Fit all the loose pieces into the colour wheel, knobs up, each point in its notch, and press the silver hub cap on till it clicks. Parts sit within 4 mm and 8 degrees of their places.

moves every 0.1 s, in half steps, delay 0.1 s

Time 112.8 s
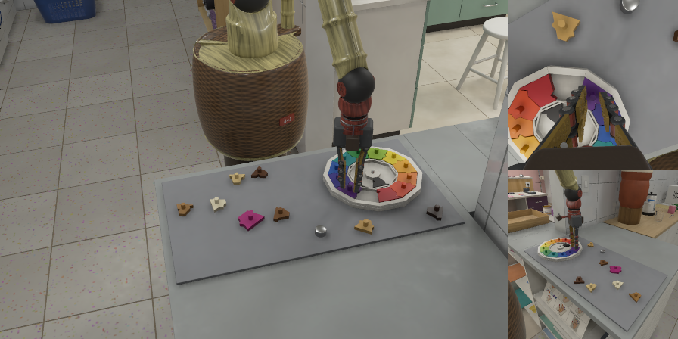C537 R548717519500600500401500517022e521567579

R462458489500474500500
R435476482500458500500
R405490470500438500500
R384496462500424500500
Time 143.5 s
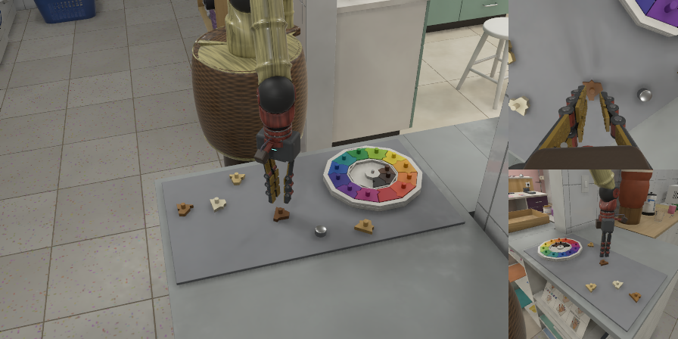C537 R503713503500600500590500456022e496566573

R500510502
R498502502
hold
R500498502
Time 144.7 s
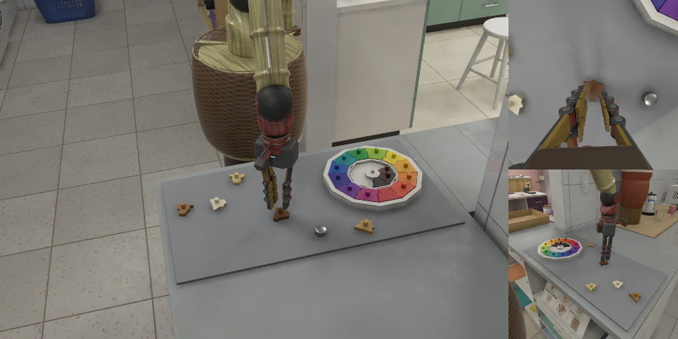C537 R503717502500600500591500458022e496568570

R502524502500500500484
R501516504
R499506504
hold
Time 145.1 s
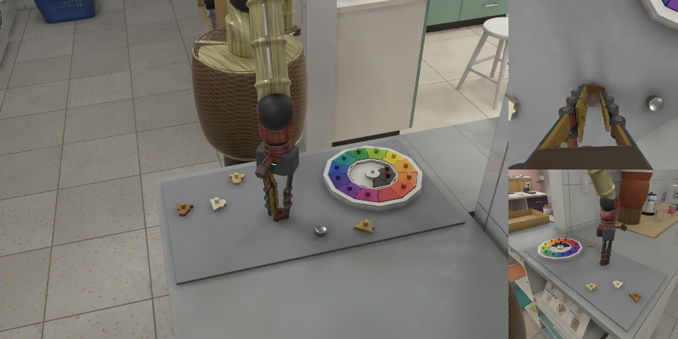C537 R503722502500600501591500458022e496571568

R500496502
hold
hold
hold
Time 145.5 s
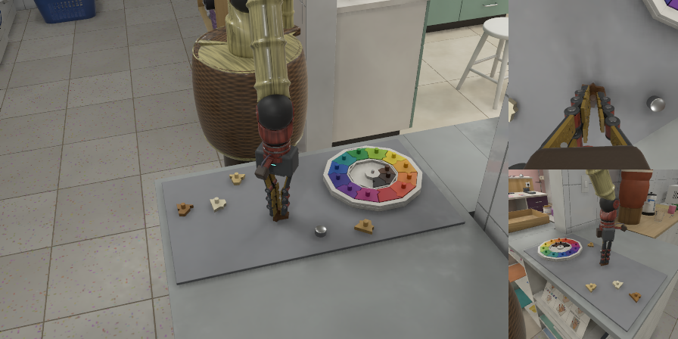C537 R503722502500600500591500458011e496571568

hold
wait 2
R503496506
R505496505
hold
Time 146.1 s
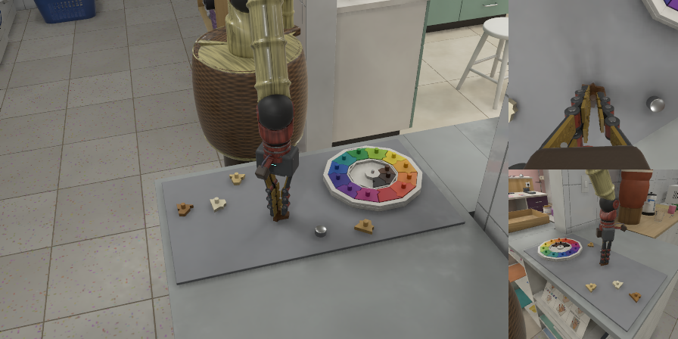C537 R503722503500600500591500458010e496571568

hold
hold
R498484502
R500470502
R505446505498504500500
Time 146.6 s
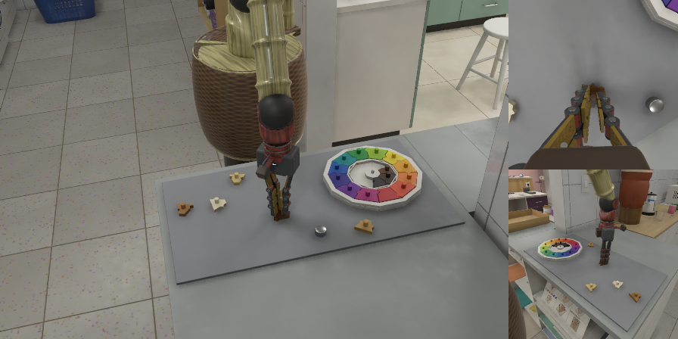C537 R503721503500600501591500458010e496571568

R512432513500510502500
R531438522500524502500
R553462534502540500500
R576484547502558500500
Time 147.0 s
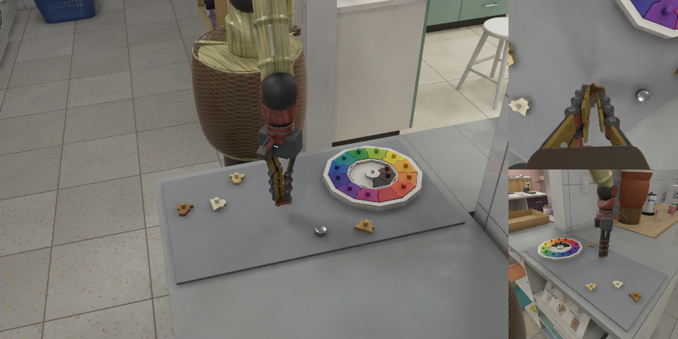C537 R506710505500600499587500451010e498563575

R592492557502572500500
R601496564500580500500
R603496566500584498500
R603496566500584498500
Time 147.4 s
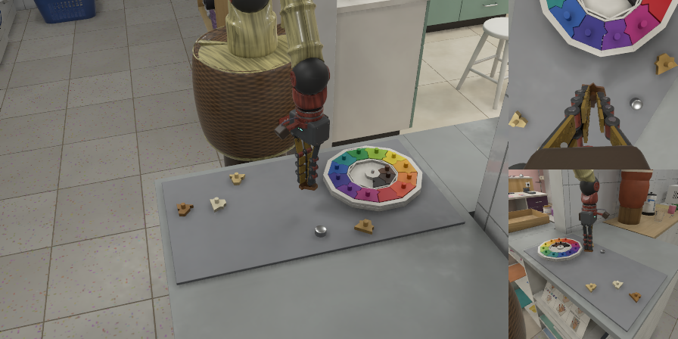C537 R524708515499600500553501415010e507559581

R601498566502584498500
R603498566502584498500
R603498566502584498500
R601496564500582498500
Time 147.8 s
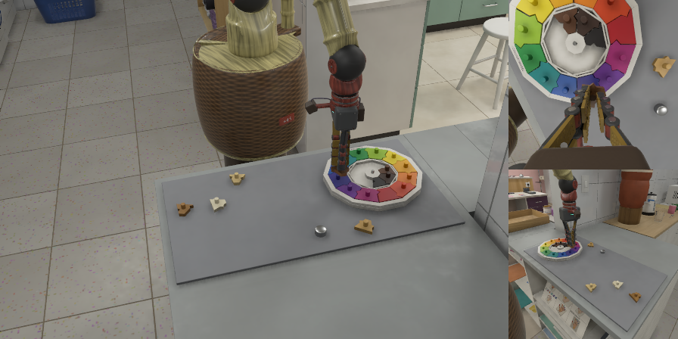C537 R546708529499600500493500400010e519557588

R594496561499578496500
R581498550499566496500
R561504539502552498500
R537512524502534498500
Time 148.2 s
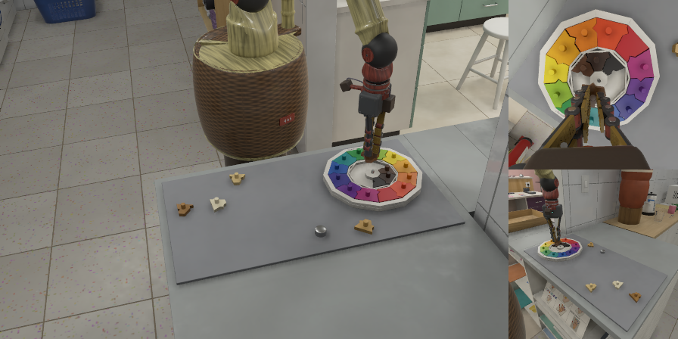C537 R567708542499600499441499419010e529557595

R515518510502516498500
R502520504502506498500
R498520500
R498514500
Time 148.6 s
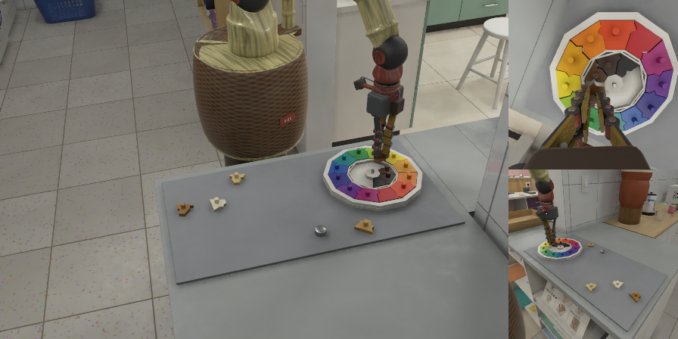C537 R572712545500600500429500430010e533559594

R498506500
hold
R496498502
hold
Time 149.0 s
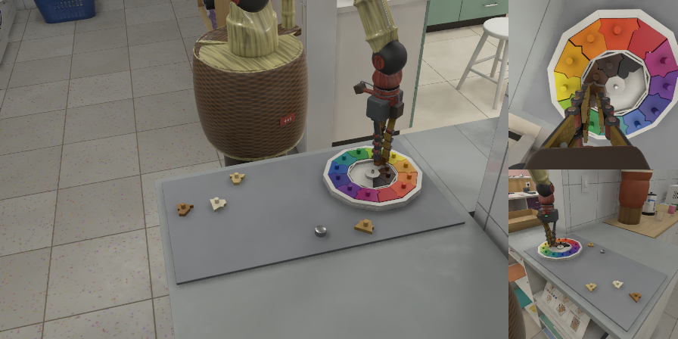C537 R572714545500600500429500430010e533561593

hold
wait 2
R496496499
hold
R496498499
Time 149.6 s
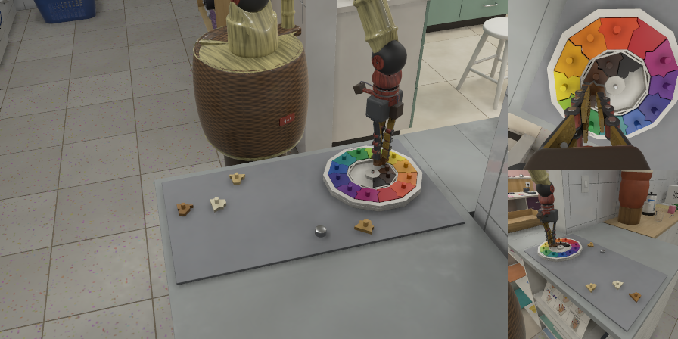C537 R572714545500600500429500430010e533561593

hold
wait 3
R496500501
R496502501
R496506501
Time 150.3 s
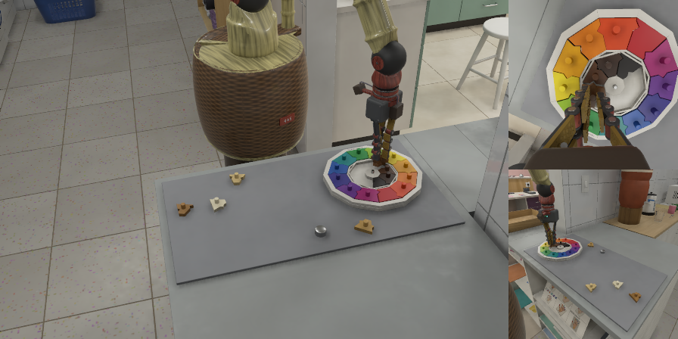C537 R572715544500600500429500430010e533561593

R498506500
R496506502
R498506500
R498506500
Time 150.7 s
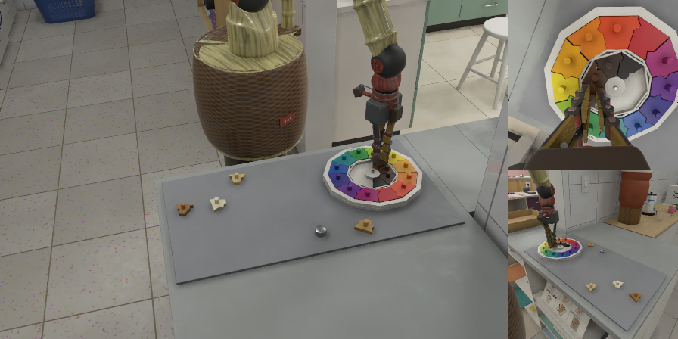C537 R572717545500600501429500430010e534562592

R498506500
R496506501
R496504501
hold
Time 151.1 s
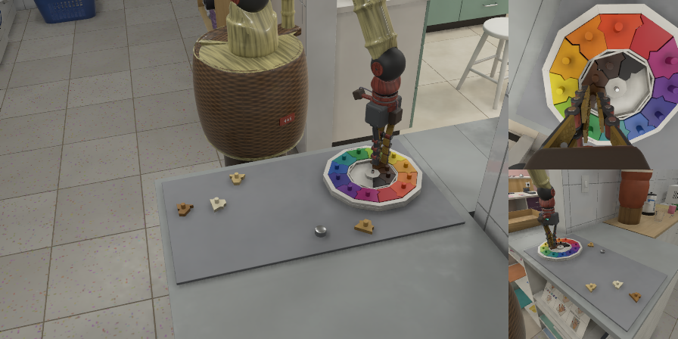C537 R572719545500600501429500430010e535564591

hold
R498496500498500500514
R498496500498500500512
hold
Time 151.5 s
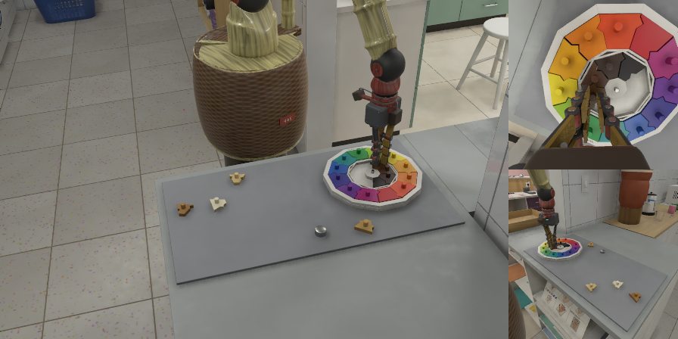C537 R572719544500600500429500430010e535564591

hold
hold
hold
hold
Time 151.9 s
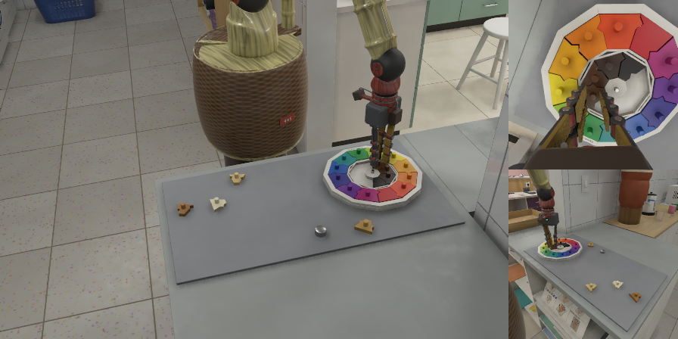C537 R572719544500600500429499430022e535564592

hold
R498490502
R496482501
R492466499
R482456498502498500500
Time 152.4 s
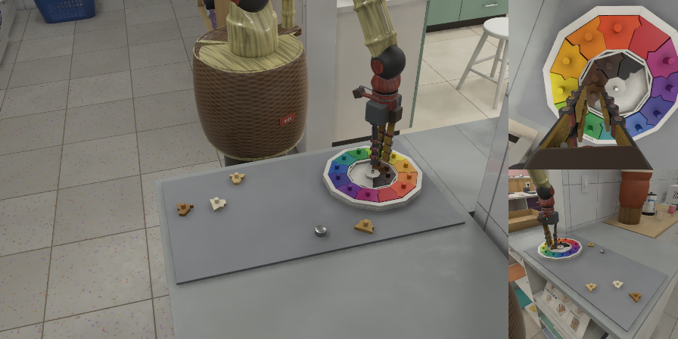C537 R571717544500600500429499430022e534563592

R461460491500494500500
R434476486500490500500
R406488478500486500500
R386496472500482500500
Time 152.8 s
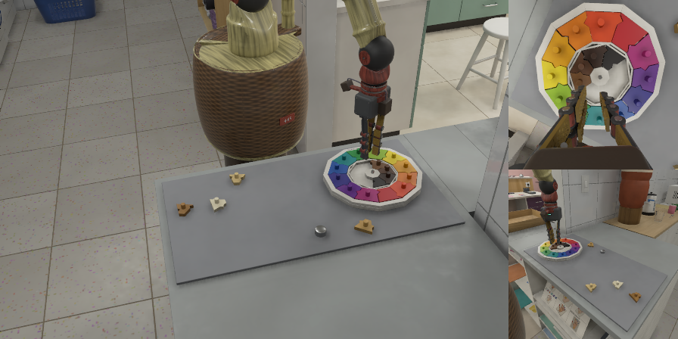C537 R562710542500600500433500426022e528557594

R377498469500480500500
R373498470500480500500
R371496470500480502500
R371498470500480502500
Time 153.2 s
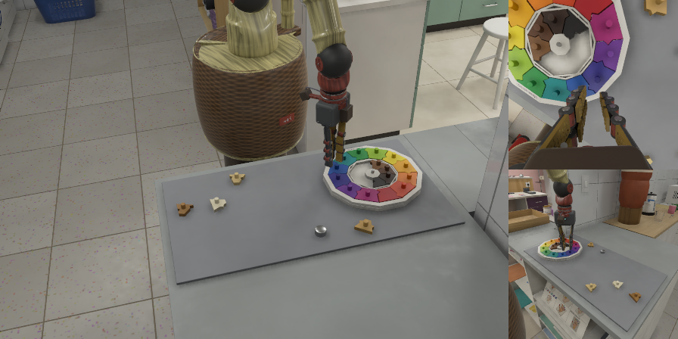C537 R536710536501600500444501417022e514555591

R373498470498480502500
R373498470498480502500
R371496470499480504500
R371496470499480504500
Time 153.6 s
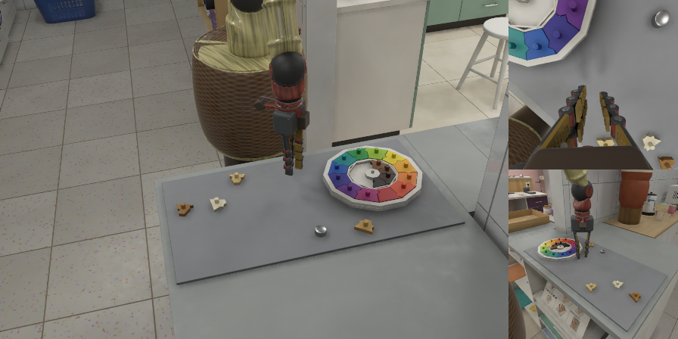C537 R509710529502600500457501410022e500555587

R373498470498480502500
R373498472498482502500
R373498472498482502500
R375496469499480504500
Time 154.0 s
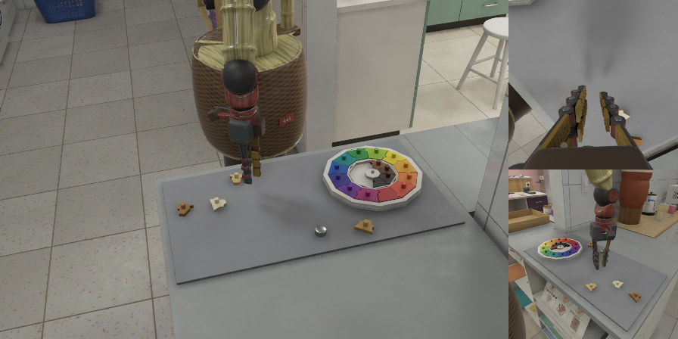C537 R482710522502600500470501405022e486556584

R375496471501480504500
R377496471500480502500
R384500472498482502500
R396502475499484504500
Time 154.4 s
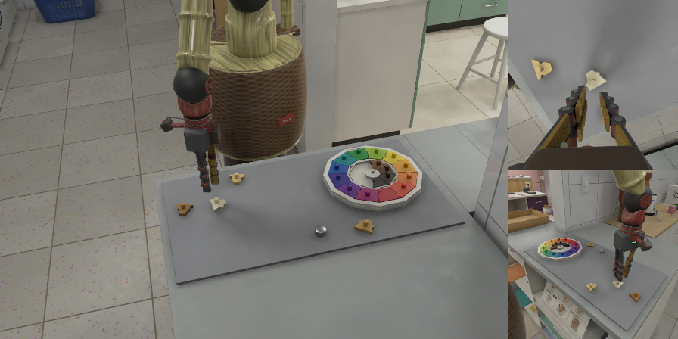C537 R455711516502600501484501401022e472560581

R425508483499488504500
R452514490498492502500
R477516497
R494516499
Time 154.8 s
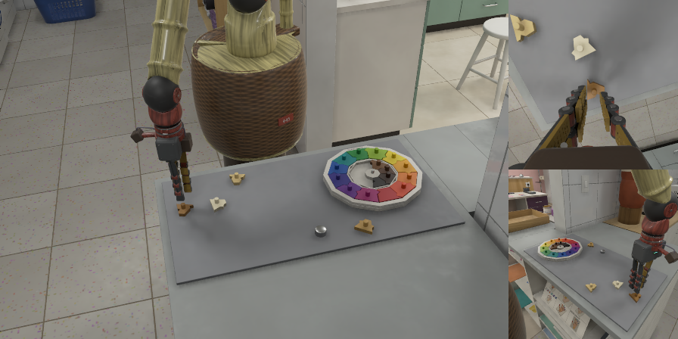C537 R441713512501600500492500400022e463565578

R500512502
R500504502
hold
hold
hold
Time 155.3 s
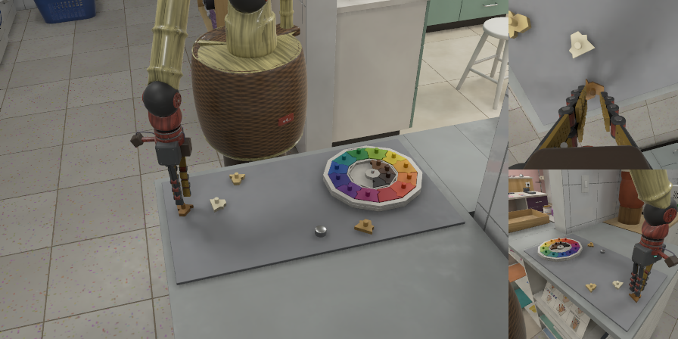C537 R440716512500600500492500400022e462567576

hold
R502496504
R504496503
hold
hold
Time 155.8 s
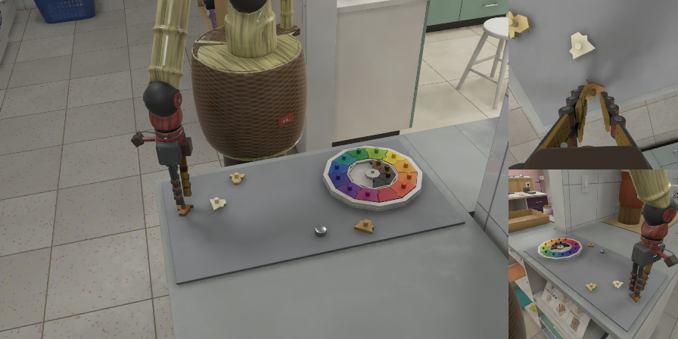C537 R441716512500600500492500400022e463567576

hold
R501502504
R501510504
R500520502
R500524502500500500484
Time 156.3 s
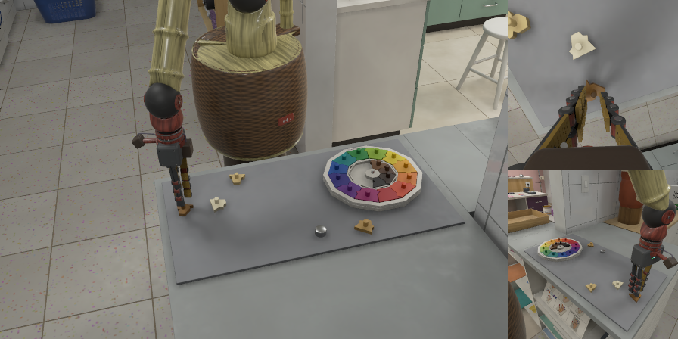C537 R441718512500600500492500400022e462567576

R500520502
R501512504
hold
R501498504
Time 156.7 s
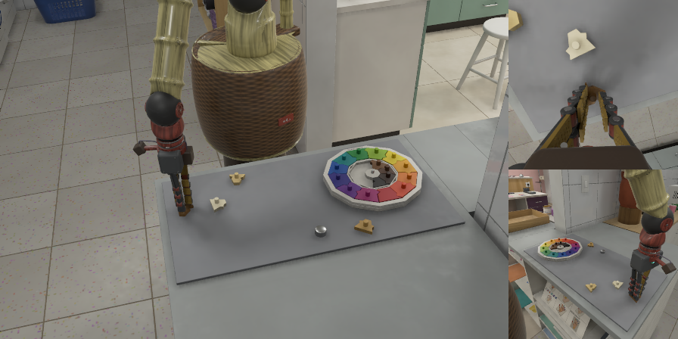C537 R441722512500600500492500400015e462570573

hold
hold
hold
R500496502500500500497
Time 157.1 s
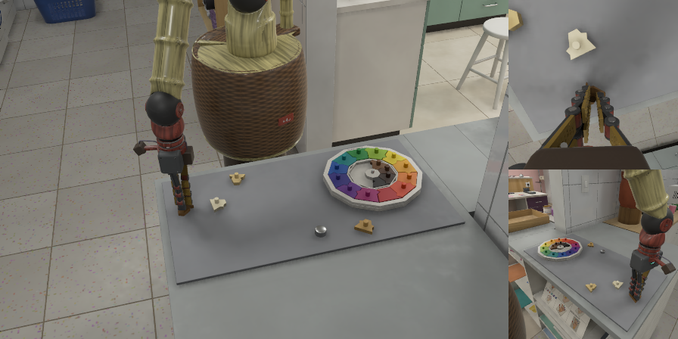C537 R441722512500600500492500400009e462571573

R500496502500500500497
R501496504500500500497
R501496504
R501490504
R500480502
R502460502
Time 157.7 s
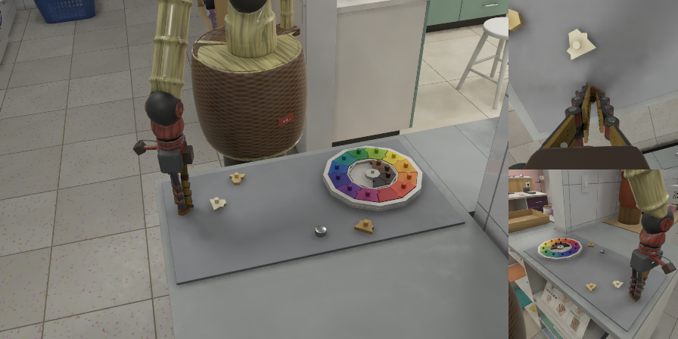C537 R441721512501600500492500400009e462570574

R509436505500498500500
R525432509500496500500
R550450516500494500500
R577474522500492500500
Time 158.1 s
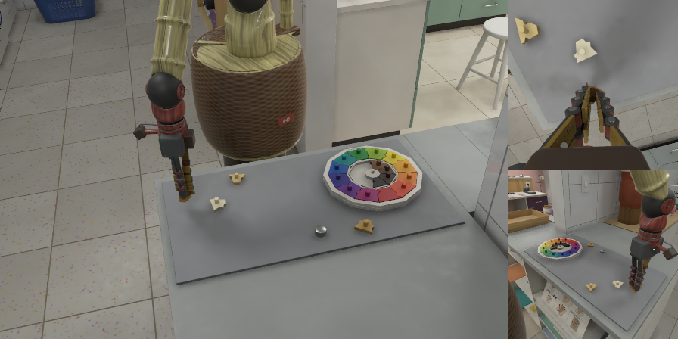C537 R444710513500600500494500400009e465563579

R602488529500490500500
R617494534500488500500
R624496537500486500500
R626496537500486498500
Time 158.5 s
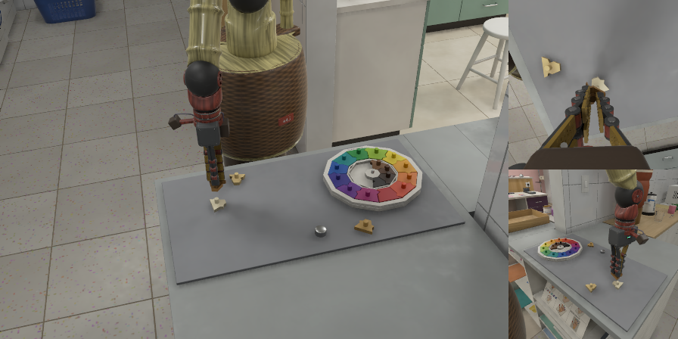C537 R466708519499600499502499400009e476557583

R626498537502488498500
R623496535502488498500
R626498537502486498500
R626496537500486498500
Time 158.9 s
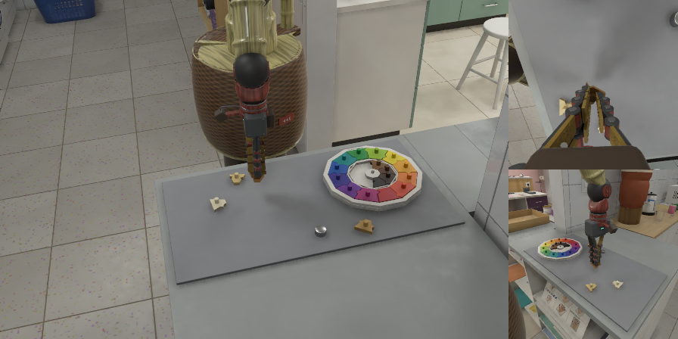C537 R493708526499600500512500401009e489554587

R626498537500486498500
R625496535499486496500
R626498537501486496500
R626496537502486498500
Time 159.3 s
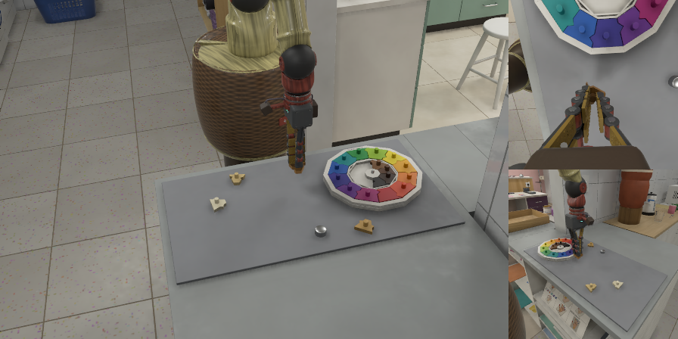C537 R520708533499600500522500402009e503553591

R628496536500488498500
R625496535499488496500
R621498535501486496500
R609498531502488498500
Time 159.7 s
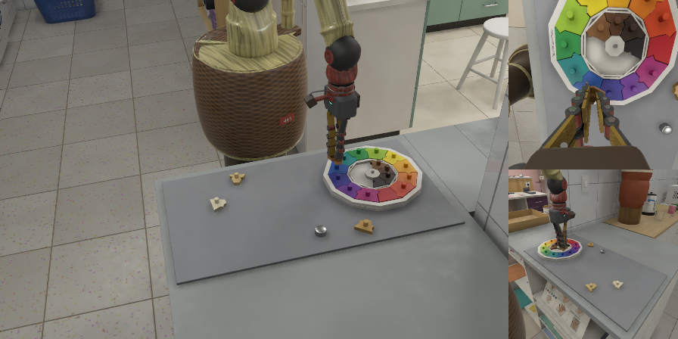C537 R546708541499600500531500405009e516553595

R590502525502490498500
R563506516
R532514510499496496500
R510520503
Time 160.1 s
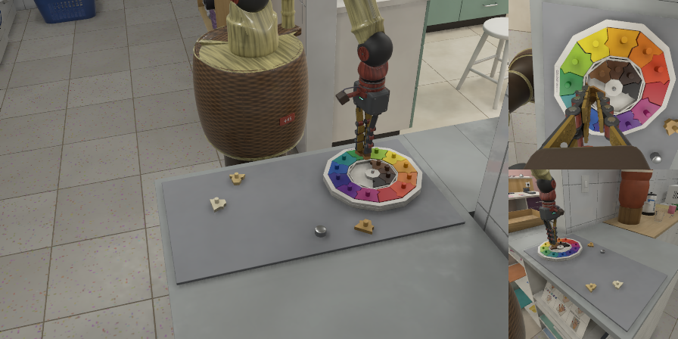C537 R564709546499600500537501407009e527556596

R500522500
R498518500
R498510500
R498502500
